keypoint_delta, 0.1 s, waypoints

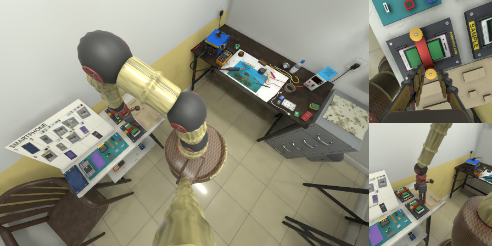R -362 853 330, 0 100 0, -50 0 87, 33. Camera 1736, 0 93 36, 100 0 0

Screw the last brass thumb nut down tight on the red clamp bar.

R499499500495501515505501484
